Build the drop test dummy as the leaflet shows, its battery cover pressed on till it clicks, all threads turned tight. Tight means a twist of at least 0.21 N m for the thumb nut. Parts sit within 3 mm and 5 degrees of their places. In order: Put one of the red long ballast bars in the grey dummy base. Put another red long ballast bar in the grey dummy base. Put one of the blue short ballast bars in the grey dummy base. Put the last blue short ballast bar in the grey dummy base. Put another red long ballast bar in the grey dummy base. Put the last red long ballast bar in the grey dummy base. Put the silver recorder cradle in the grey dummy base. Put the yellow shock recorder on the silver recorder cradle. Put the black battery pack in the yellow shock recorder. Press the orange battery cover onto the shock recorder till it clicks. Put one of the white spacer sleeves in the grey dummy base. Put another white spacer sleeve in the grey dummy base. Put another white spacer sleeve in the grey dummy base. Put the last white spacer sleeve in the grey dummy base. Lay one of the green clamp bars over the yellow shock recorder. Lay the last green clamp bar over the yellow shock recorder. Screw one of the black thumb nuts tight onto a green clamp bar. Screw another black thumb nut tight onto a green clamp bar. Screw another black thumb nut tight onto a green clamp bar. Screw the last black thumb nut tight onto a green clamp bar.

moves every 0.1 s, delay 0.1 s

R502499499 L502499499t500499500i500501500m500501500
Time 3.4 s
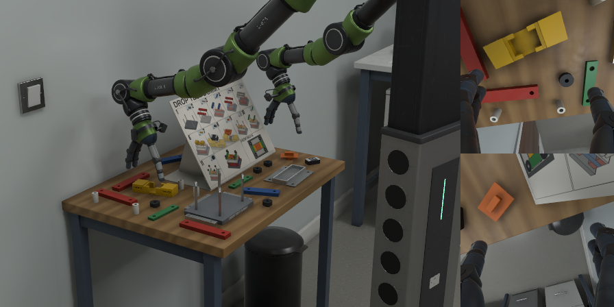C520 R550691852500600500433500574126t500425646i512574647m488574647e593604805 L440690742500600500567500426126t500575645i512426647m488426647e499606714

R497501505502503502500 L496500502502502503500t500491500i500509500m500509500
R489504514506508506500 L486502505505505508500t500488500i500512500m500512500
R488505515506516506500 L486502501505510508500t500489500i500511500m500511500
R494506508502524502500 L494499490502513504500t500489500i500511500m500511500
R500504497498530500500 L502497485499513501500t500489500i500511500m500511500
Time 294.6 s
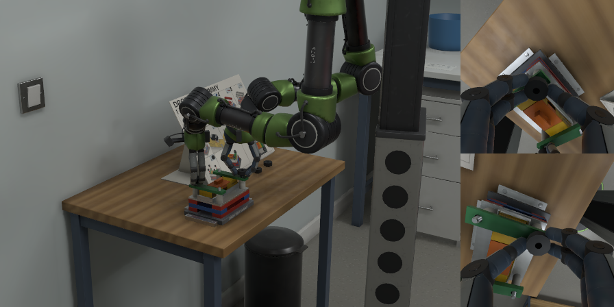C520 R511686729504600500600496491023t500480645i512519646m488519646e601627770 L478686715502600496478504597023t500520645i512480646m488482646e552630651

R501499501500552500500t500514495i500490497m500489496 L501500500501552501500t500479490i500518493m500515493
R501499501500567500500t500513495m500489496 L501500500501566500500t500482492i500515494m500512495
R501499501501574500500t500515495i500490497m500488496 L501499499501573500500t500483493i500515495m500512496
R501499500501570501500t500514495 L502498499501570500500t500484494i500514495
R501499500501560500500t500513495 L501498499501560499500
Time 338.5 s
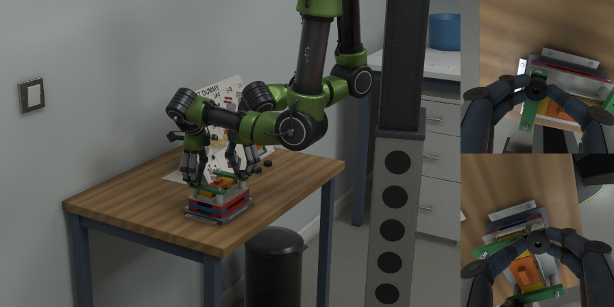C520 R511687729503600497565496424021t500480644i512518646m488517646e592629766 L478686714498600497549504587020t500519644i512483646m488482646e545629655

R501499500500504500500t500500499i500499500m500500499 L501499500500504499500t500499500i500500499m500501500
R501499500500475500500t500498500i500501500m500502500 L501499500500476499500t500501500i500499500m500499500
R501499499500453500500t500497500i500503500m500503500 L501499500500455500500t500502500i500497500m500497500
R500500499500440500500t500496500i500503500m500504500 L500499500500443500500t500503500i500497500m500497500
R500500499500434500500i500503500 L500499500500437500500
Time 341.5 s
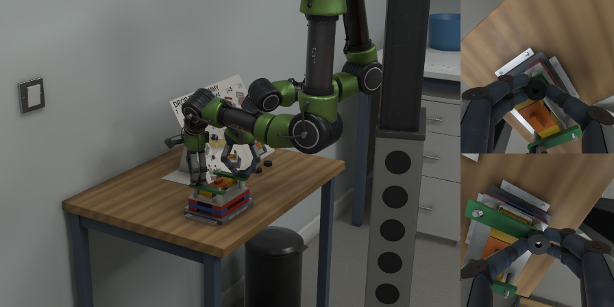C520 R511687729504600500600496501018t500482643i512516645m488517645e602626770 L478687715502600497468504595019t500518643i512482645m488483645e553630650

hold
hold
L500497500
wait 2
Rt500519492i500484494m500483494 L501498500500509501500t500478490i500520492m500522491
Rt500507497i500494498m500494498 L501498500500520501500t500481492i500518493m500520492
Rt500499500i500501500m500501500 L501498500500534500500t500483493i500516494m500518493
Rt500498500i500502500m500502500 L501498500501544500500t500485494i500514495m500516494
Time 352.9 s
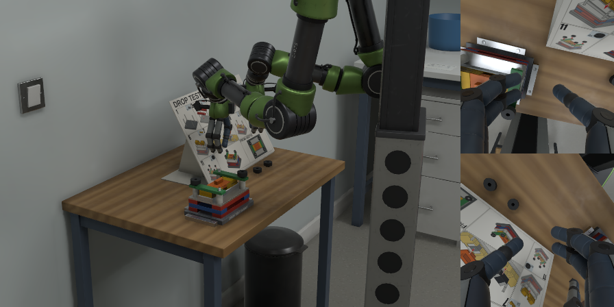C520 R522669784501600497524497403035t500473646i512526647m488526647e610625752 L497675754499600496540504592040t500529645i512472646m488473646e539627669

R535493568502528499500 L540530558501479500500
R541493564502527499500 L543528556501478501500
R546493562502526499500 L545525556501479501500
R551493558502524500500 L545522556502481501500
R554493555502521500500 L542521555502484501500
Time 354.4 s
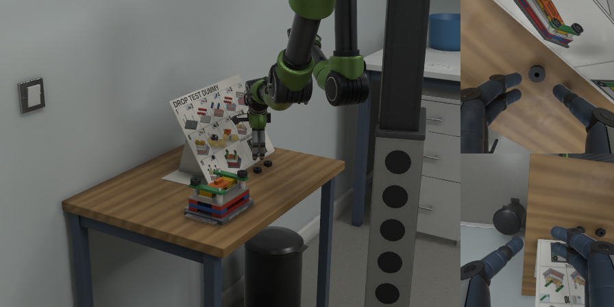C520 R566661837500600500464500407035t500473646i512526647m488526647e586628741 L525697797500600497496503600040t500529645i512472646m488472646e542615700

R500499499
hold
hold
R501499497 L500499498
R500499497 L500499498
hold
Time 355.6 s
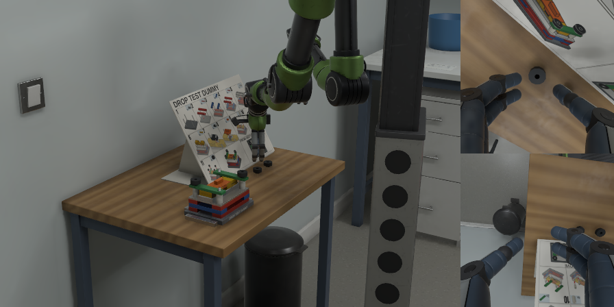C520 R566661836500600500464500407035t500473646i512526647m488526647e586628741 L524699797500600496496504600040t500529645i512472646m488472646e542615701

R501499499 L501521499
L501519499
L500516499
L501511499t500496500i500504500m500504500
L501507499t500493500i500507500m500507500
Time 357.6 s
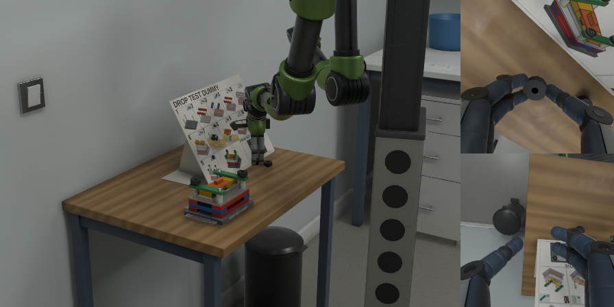C520 R566661836500600500464500407035t500473646i512526647m488526647e586628740 L523697786500600497493503600020t500518644i512480646m488482646e543622688

L464462448500489500500
L455466451500486500500
L450470452500485500500
L447475451499484500500
L447480450499483501500
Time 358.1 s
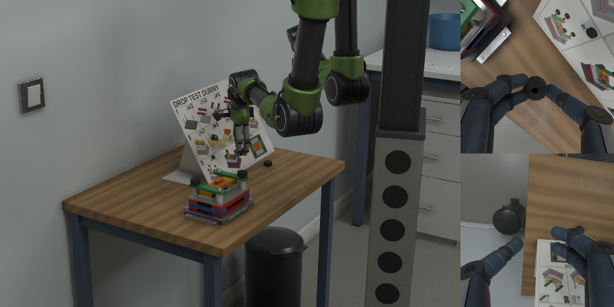C520 R566661836500600500464500407035t500473646i512526647m488526647e586628741 L508682766501600498477502597020t500518644i512480646m488482646e544628669

L448485447499482501500
L451489443500482501500
L457492438500482501500
L464495434500482501500
L471498431499482501500
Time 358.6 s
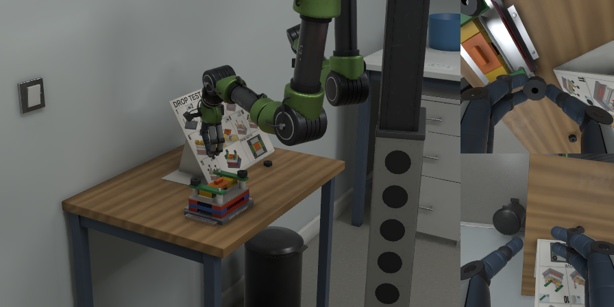C520 R565661836500600500464500407035t500473646i512526647m488526647e586628741 L487676744501600499454502589020t500518644i512480646m488482646e546629659

L477500430499483500500
L483500438499485500500
L488500451500488501500
L493500470500492501500
hold
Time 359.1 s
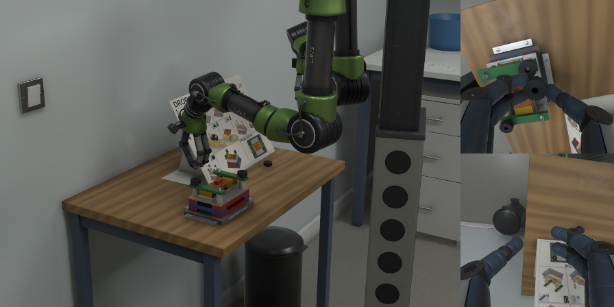C520 R566661836500600500464500407035t500473646i512526647m488526647e586628741 L477676717502600499435502576020t500518644i512480646m488482646e554630650

hold
L501500499
L501500499499500500500
R501499499
hold
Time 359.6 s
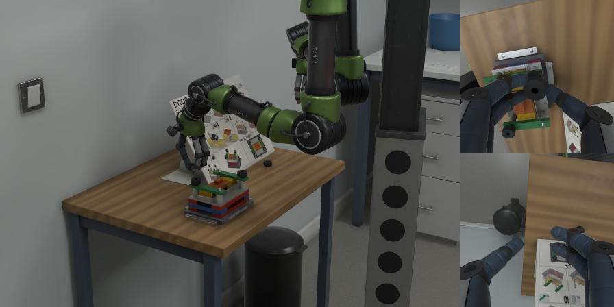C520 R566661836500600500464500407035t500473646i512526647m488526647e586628741 L476676714501600499432501574020t500518644i512480646m488482646e555630648

B496501500
B485505499
B470510499
B457514498
B450516498
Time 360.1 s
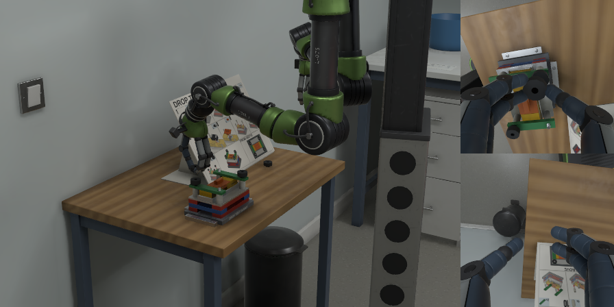C520 R569662834500600500464500407035t500473646i512526647m488526647e591628737 L480676712502600498433503574020t500518644i512480646m488482646e560630645

B450516497
B458513498
B472509499
hold
hold
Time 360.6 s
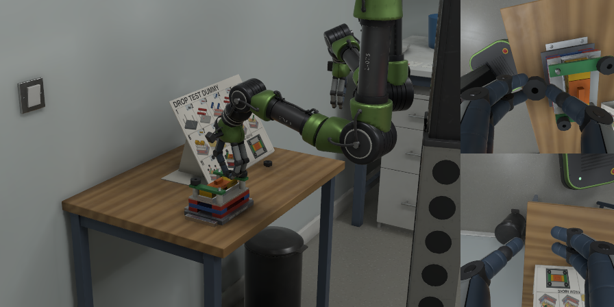C520 R594660819499600501463500407035t500473646i512526647m488526647e611628725 L503675697500600499433501574020t500518644i512480646m488482646e580630633

hold
Lt500486495i500517494
hold
hold
hold
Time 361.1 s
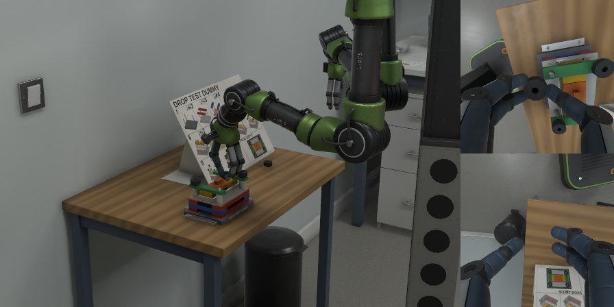C520 R591662821500600500463500407035t500473646i512526647m488526647e611628725 L500676699501600498433502574020t500518644i512481646m488483646e579630633

Li500515495m500512496
hold
hold
hold
Lt500487495i500514495m500511496
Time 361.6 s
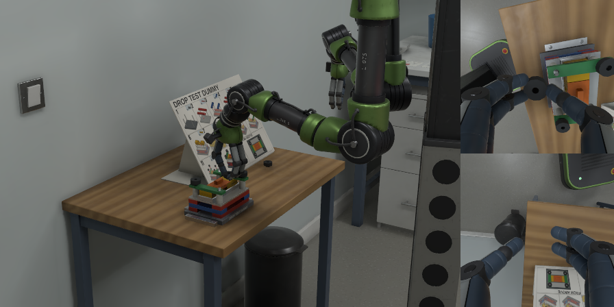C520 R592661820500600500463500407035t500473646i512526647m488526647e611628724 L501676699501600499433502574020t500518644i512481646m488483646e580630633

hold
L500501500
L493508506499500499500
L486515512498500499500
L483519514498500498500
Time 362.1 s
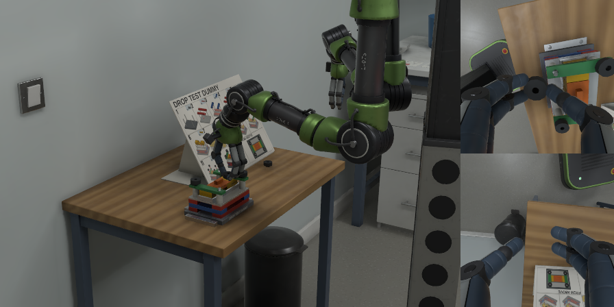C520 R592661820500600500463500407035t500473646i512526647m488526647e611628724 L501677699501600498433502574020t500518644i512481646m488483646e579630633

L485518513498500499500
L491513508
L496508504
L500505500500500500500
L501504499
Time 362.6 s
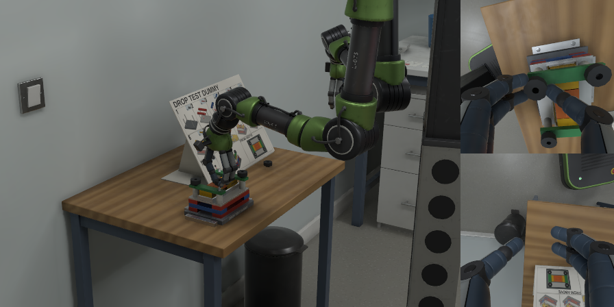C520 R592661820500600500463500407035t500473646i512526647m488526647e611628724 L495683704503600496433505574020t500518644i512481646m488483646e573630638

L501505499
L501506499
hold
L501504499
hold
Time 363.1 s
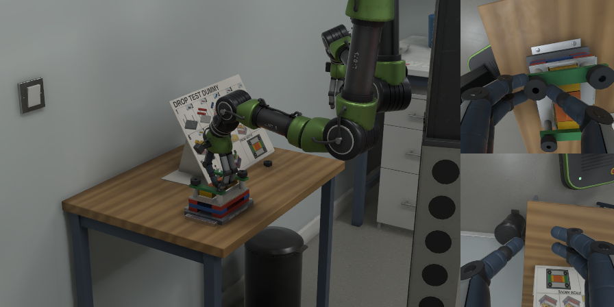C520 R592661820500600500463500407035t500473646i512526647m488526647e611628724 L495685704503600496433505574020t500519644i512481646m488483645e572630638

hold
R490504498500504500500t500498500i500502500m500502500
R476511497500507500500
R461521495500512501500t500498500i500502500m500502500 Lt500485495i500514495m500510497
R453529492499515501500
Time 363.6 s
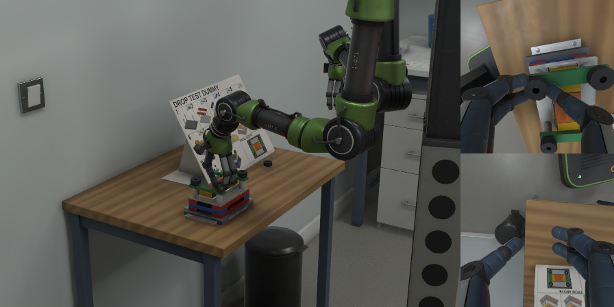C520 R589662820500600500460500408038t500472646i512527647m488527647e612628726 L495685704503600496433505574020t500519644i512481646m488483645e572630638

R448533491499516501500
R447535490499516501500
R446535490500515501500
R446536489499515501500
R445534489499515501500
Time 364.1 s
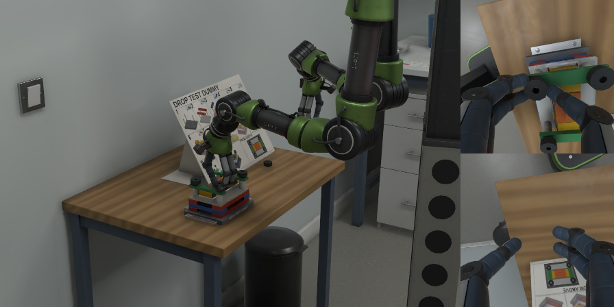C520 R568676817499600499442499419040t500471646i512528647m488528647e611629735 L495685704503600496433505574020t500519644i512481646m488483645e572630638

R445533489499516501500
R444532490499517501500 Lt500486495m500509497
R445531491499519501500 Li500513495
R453527493499518501500
R465521495499516501500
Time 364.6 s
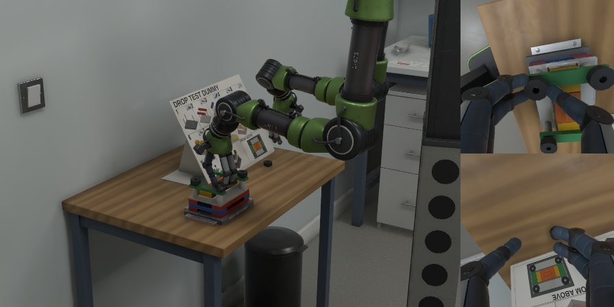C520 R544690813498600499424498435040t500471646i512528647m488528647e599629747 L495685704503600496433505574020t500519644i512481646m488483645e572630638

R479512497499510501500
hold
R498501499500502501500
hold
hold
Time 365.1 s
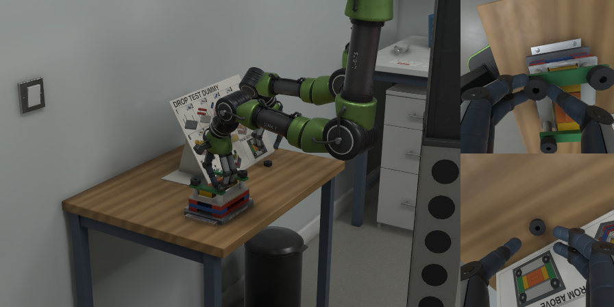C520 R535696812498600498416497446040t500471646i512528647m488528647e590628753 L495685704503600496433505574020t500519644i512481646m488483645e573630638

hold
R500507499
R500515499
R500522499
R500524500
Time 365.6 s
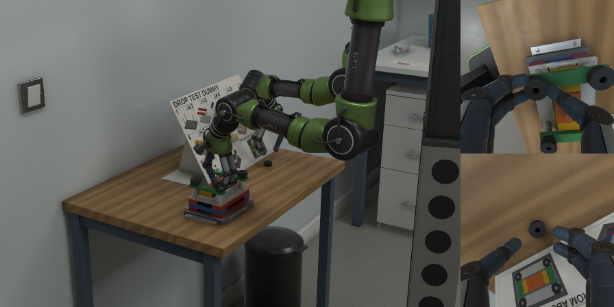C520 R535699812497600498415497447040t500471646i512528647m488528647e590628753 L495685704503600496433505574020t500519644i512481646m488483645e572630638

R500522500
R501520500
R501515499
R501512499t500504500i500495500m500495500
R501507499t500505500
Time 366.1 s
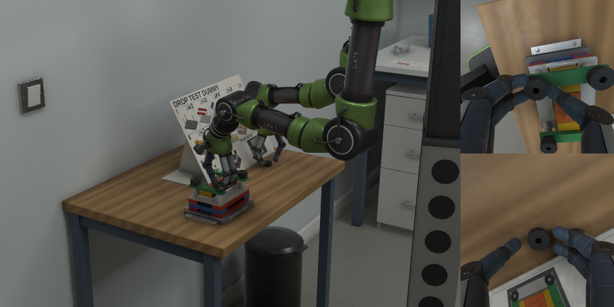C520 R535708812497600498415497447040t500471646i512528647m488528647e588627754 L495685704503600496433505574020t500519644i512481646m488483645e572630638

Rt500505500i500495500m500495500
R501501499t500505500i500495500m500495500
Rt500505500i500495500m500495500
Rt500503499i500498499m500498499
Rt500512496i500491497m500491497
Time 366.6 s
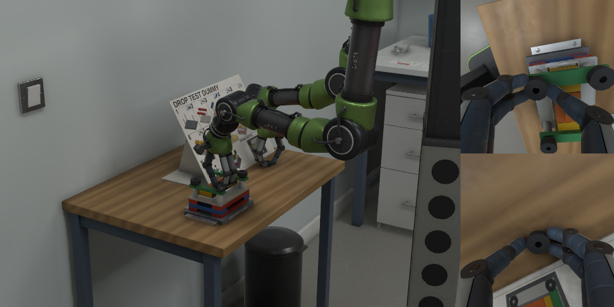C520 R535710812497600498415497447024t500479646i512520647m488520647e588627755 L495685704503600496433505574020t500519644i512481646m488483645e572630638

Rt500518493i500486495m500487495
Rt500518493i500485495m500486495
Ri500485495m500486495
Rt500515494
R501499500i500486496m500487496
R501499501t500514495i500487496
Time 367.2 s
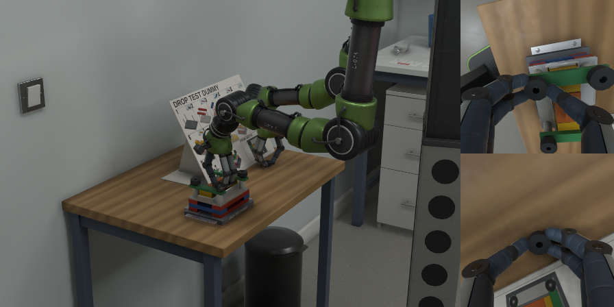C520 R535710812497600498415497447019t500482644i512519646m488518646e588627755 L495685704503600496433505574020t500519644i512481646m488483645e572630638

Rt500513495m500488496
Ri500488496
Rt500512495m500489496
Rt500512496i500489496
Rt500511496m500490497
R501493499
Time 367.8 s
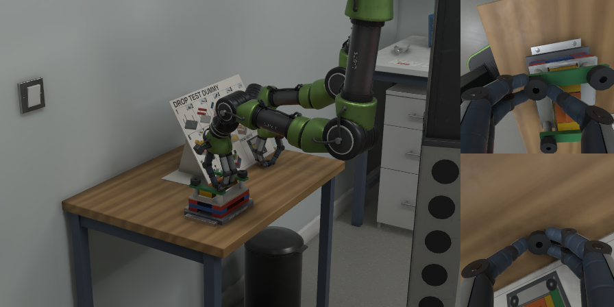C520 R535710812497600498415497447020t500482644i512519646m488518646e588627755 L495685704503600496433505574020t500519644i512481646m488483645e572630638

R502483499500501500500
R508470495500508500500
R518458487500520500500
R519455482501528504500
R511460484505530512500
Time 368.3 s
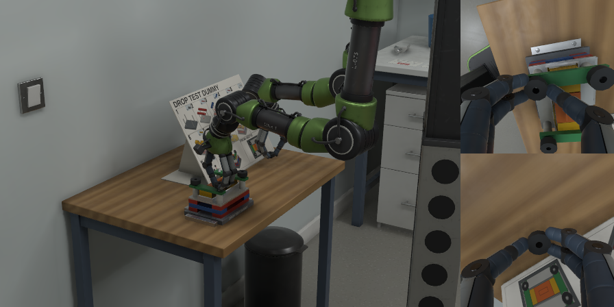C520 R538700810497600499409496458020t500482644i512519646m488518646e591628753 L495685704503600496433505574020t500519644i512481646m488483645e572630638

R500470485507530517500
R492480482508530520500
R487487474505531521500
R483493464501531521500
R480496454496532519500
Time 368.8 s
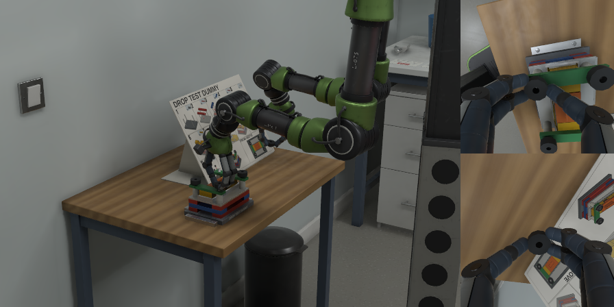C520 R536689803475596514403474498020t500482644i512519646m488518646e602630744 L495685704503600496433505574020t500519644i512481646m488483645e572630638

R477498445492532517500
R473498437488532514500
R471497432486531511500
R468494431483530507500
R465491431482529504500
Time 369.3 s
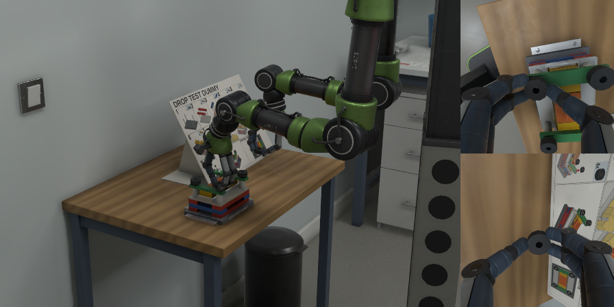C520 R525688779462591518421458544020t500482644i512519646m488518646e610630740 L495685704503600496433505574020t500519645i512481646m488483645e572630638

R461487434481529500500
R458483437481530496500
R453480444482530491500
R448479453484530486500
R454485464488525483500
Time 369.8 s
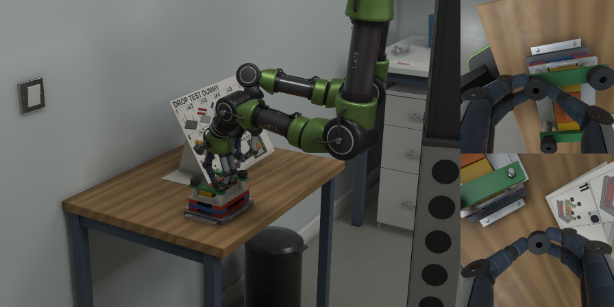C520 R508683754472596510448476582020t500482644i512519646m488518646e601630743 L495685704503600496433505574020t500519645i512481646m488483645e572630638

R471495476493515482500
R488503486496506485500
hold
hold
hold
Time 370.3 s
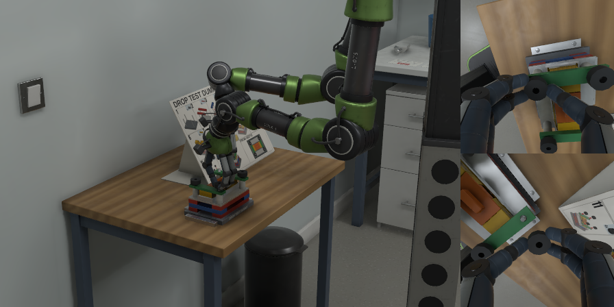C520 R499682746494600505460493591020t500482644i512519646m488518646e581626745 L495685704503600496433505574020t500519644i512481646m488483645e573630638

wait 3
R500500499t500510496
R500500500
hold
R500500500
Rt500512496m500489496
hold
hold
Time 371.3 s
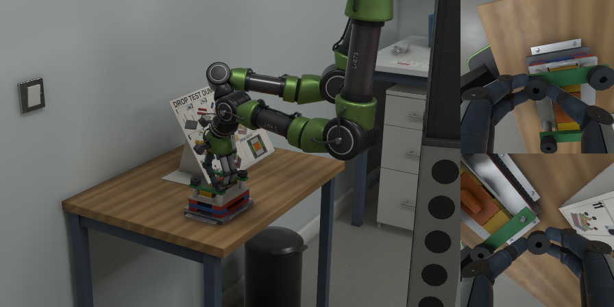C520 R499682746494600505459493591020t500481644i512518646m488518646e580626746 L495685704503600496433505574020t500519644i512481646m488483645e573630638

R496501491500500499500
R492502484500500498500
R489503480501500497500
R490503481
R493503487
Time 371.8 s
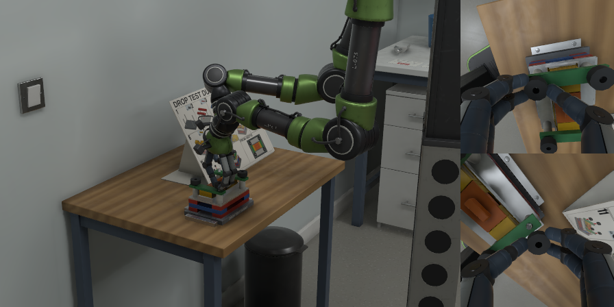C520 R497683742496600505459494591020t500481644i512518646m488517646e577625745 L495685704503600496433505574020t500519644i512481646m488483645e573630638

R497503493
R500504498
R501504499
R501505499
R501505499
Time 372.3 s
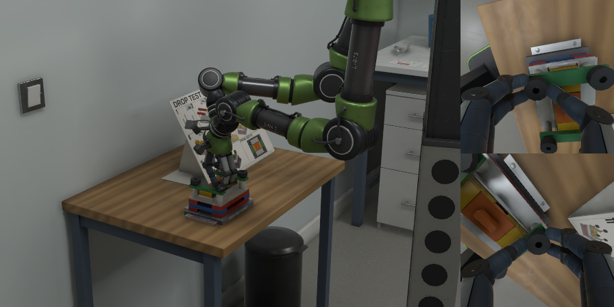C520 R495684739497600506459494591020t500481644i512518646m488517646e575625744 L495685704503600496433505574020t500519645i512481646m488483645e573630638

R501504500
R501502500
hold
hold
R501501499498513499500t500510497i500490497m500490496 L501500499501513500500t500487496m500507499
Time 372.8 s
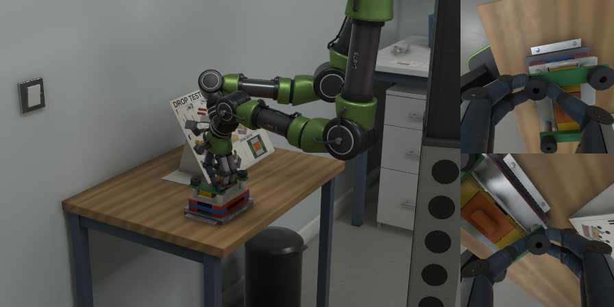C520 R495686739497600506459494591020t500481644i512518646m488517646e575625744 L495685704503600496433505574020t500519645i512481646m488483645e572630638

R500500499498529499500t500509497i500491497 L502500499502529501500t500488496i500512496m500506499
R500500500498548499500t500508498m500491497 L502500498502548500500t500489497i500511497m500505499
R500500500499562500500i500492498m500492497 L503500499501562500500t500490497i500510497
R500501500499571500500 L502500499501571500500t500491497i500509497m500503499
R500501499499575501500i500493498 L502500499501575500500t500492497i500508497m500502499
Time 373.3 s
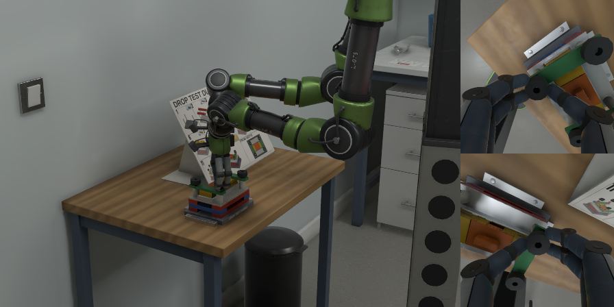C520 R494686739501600505512495599020t500480645i512518646m488517645e580626744 L495685704501600496480504598020t500520645i512482646m488484646e571630639

R500501500500576501500t500508498m500493498 L502500499501576500500t500492498i500507498m500501500
R500500500500574502500 L502500499501574500500t500493498
R500500500500565502500i500494498 L502500499501566499500t500492498m500502500
R500500499500551502500t500506499i500495499m500495499 L502500499500551499500t500494498i500506498
R500500499500521502500t500502499i500498499m500498499 L502500500500520499500t500498500i500502500m500501500
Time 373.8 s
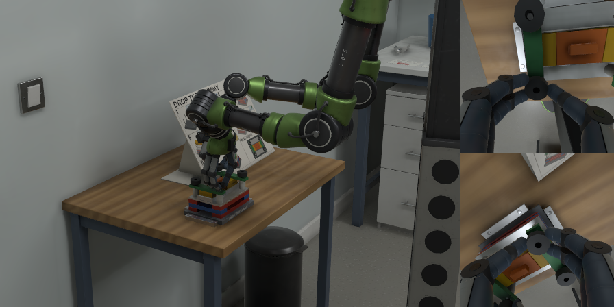C520 R494686739504600502590495542020t500480645i512518646m488518646e593629742 L495685703496600498573504568021t500520645i512481646m488483646e559628646

R501500499500489501500t500499500i500501500m500501500 L501500500500489499500t500501500i500499500m500499500
R502501498500459500500t500497500i500501500m500502500 L501500500500459499500t500503500i500498500m500498500
R502501498500440500500t500496500i500502500m500503500 L500500500500440499500t500504500i500497500m500497500
R501500499500430500500t500496500i500504500m500504500 L500500500500429500500t500504500i500496500m500496500
R501499499499426500500t500497500 L500499500500425500500t500503500
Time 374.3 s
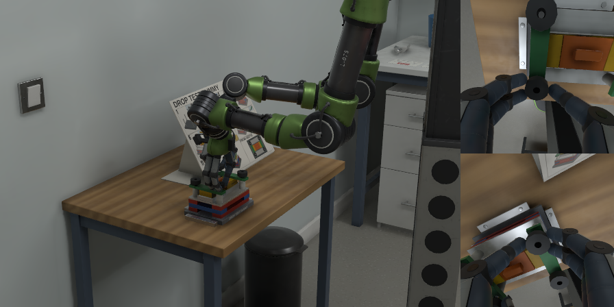C520 R495686739504600504572495569027t500477645i512520646m488520646e593629742 L495686703498600496548504588027t500523645i512478646m488480647e561628645

R501498499499425500500i500503500 L500499500501424500500m500496500
R501498499498427500500t500504500i500496500m500497500 L500498501501426501500t500496500i500504500m500503500
R501498499498435499500 L500498501501435502500
R501498499499450499500 L499498501501450502500i500505500
R501499499500480499500t500502499m500499500 L500499501501480502500t500495498i500503499m500504499
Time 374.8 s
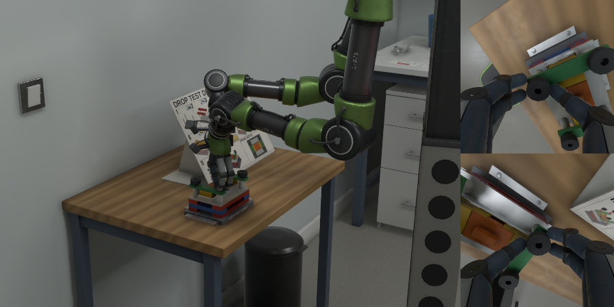C520 R495686739499600504480496598025t500478645i512520646m488520646e579626745 L495686703503600496450505587027t500523645i512479647m488480647e572630639

R501499500500511499500t500510496i500492497m500493498 L501499500501512501500t500487495i500509497m500509497
R501500500500541499500t500517493i500486495m500487496 L502499499500541501500t500486494i500510496m500510496
R500499500500560500500t500518493i500485495m500486495 L502499499500560500500t500490496i500508497m500506497
R500499500500570500500 L502499500500571500500t500488496i500508497m500506498
R500499500500574501500i500488496m500488496 L502498500501575500500t500486495i500509497m500507498
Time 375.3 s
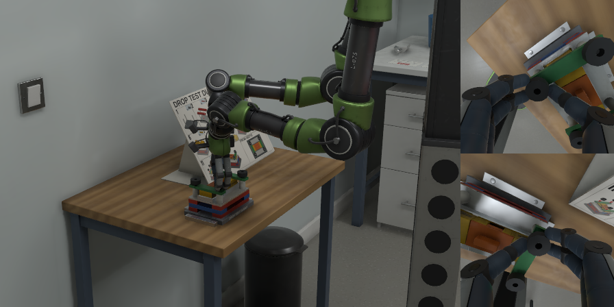C520 R494686739501600504512496599019t500481644i512518646m488517645e580626744 L495686703501600495480505598021t500521644i512482645m488484645e571630639

R501499500500576501500t500516494m500489496 L502498500501576500500t500484494i500510496m500508497
R501498500501574502500t500515494i500489496 L503498499501574499500i500511496
R501498500500565502500t500514495m500490497 L503498499501566499500t500483494i500513496m500511497
R500498500500551502500t500511497i500492498m500492498 L502498499501551499500t500487496i500510497m500508498
R501498499500521502500t500504499i500497499m500497499 L502498499501521499500t500496499i500503499m500503499
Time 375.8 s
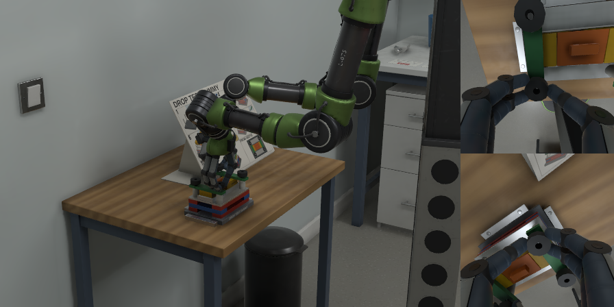C520 R494686739505600502590495542020t500481644i512518646m488518646e594629742 L495686703496600498573504568020t500519644i512482646m488484646e559628646

R501498499501489501500t500499500i500501500m500501500 L502498500500489499500t500501500i500500499m500500499
R502499498501459500500t500498500i500502500m500502500 L501499500500459499500t500503500i500498500m500498500
R502499498500440500500t500497500i500503500m500503500 L500499500500440499500t500504500i500498500m500498500
R501499499499430500500t500497500m500503500 L500499500500429500500i500498500m500498500
R501499499499426500500 L500499500501426500500
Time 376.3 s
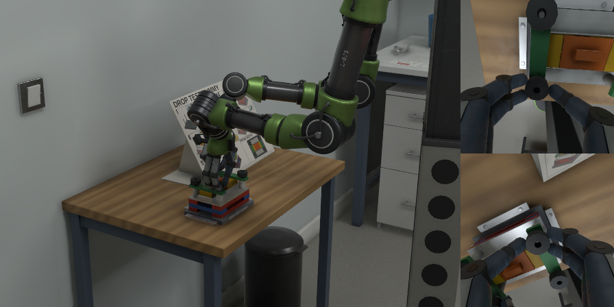C520 R495686739504600504572495569026t500477645i512521646m488520646e593629742 L495686703498600496548504588027t500523644i512479646m488481646e561628645

R500499499499425500500 L500499500501425501500i500498500m500497500
R501499499499426500500t500502501i500497500m500497501 L500499500501426501500t500498501i500503501m500501501
R501499499498435499500t500503501 L499498501501435501500t500501501i500499501m500499501
R502499499499450499500t500503501 L499498501501450501500t500493499i500505499m500505499
R501499500499480499500t500502500m500498500 L500499501501480501500t500482493i500514495m500515495
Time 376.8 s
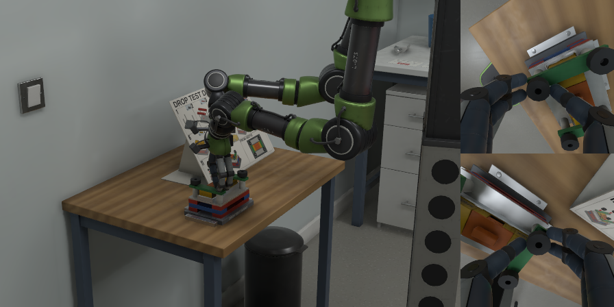C520 R495686739499600504480496598025t500478645i512520647m488520647e579626744 L495686703503600496450505587028t500524645i512479647m488479647e572630639

R501499500500511499500t500507497i500493498m500494498 L502499501501511501500t500473487i500522491m500522491
R500499500500541500500t500512495i500489496m500490496 L503499499500541501500t500479490i500517493m500517493
R500499499501560500500t500510496i500491497m500492497 L503499499500560501500t500484494i500513496m500513496
R500498500500571500500t500510497i500491498m500492498 L503498499500571501500i500512496m500512496
R500498500500574501500m500492498 L503499500501575500500
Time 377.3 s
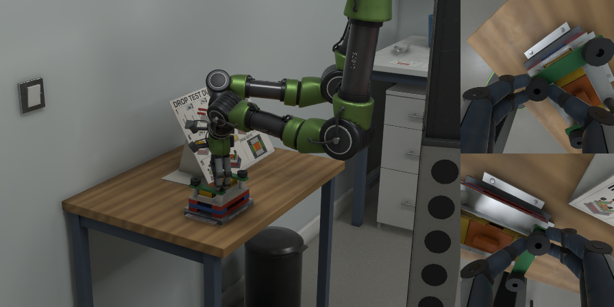C520 R494686739501600505512495599021t500480644i512518646m488517646e581626744 L495686703501600495480505598019t500520644i512483645m488485645e571630639

R500498500500575501500 L503499500501576499500i500511496m500511496
R500498500501573502500t500510497m500493498 L503499499501575499500t500484494
R500498500500565502500t500508498i500493498m500494498 L503498499501566499500t500485495i500510497m500510497
R500498500500550502500t500506498i500495498m500496498 L503498499501551499500t500489497i500508498m500508498
R500498499500520502500t500502499i500498499m500498499 L503498499500520499500t500496499i500503499m500503499
